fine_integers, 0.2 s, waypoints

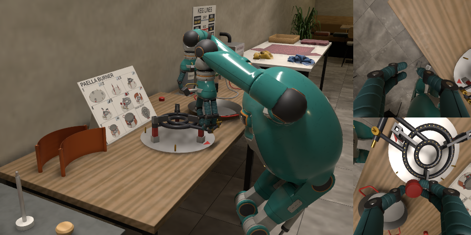R 395 -147 211, 1 0 -100, 100 9 1, 25, tips 0 -20 144, 12 22 146, -12 23 146. L 380 355 238, -2 4 -100, 36 -93 -4, 20, tips 0 19 146, 12 -18 147, -12 -19 146. Base. Camera 516 1416 650, -4 -94 -34, -100 4 1
39462,-14749,21133,21106,23200,38,2512,0,-1992,14448,1151,2162,14595,-1152,2298,14641,38015,35487,23847,-30496,-5667,179,2049,0,1917,14555,1151,-1823,14660,-1151,-1860,14635,0,0,0

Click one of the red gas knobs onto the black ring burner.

37323,-9762,21133,21450,22987,124,1067,0,922,13020,1152,-238,13595,-1152,-344,13597,38014,35507,23849,-30506,-5671,174,2042,0,1900,14501,1152,-1833,14655,-1152,-1808,14656,-1,-4,0
